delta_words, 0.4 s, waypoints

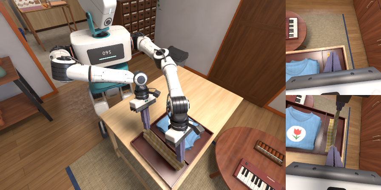R 24 600 355, 14 90 -40, -72 -19 -67, 2. L 167 601 201, 14 90 -40, -72 -19 -67, 2. Base. Camera 1504, 0 72 70, 100 -1 0

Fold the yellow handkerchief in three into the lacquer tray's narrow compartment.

R left 12 down 16 near 9 tipnear 2 tipleft 1 open 2 L left 11 down 16 near 11 tipnear 2 tipleft 1 close 2 B500500500
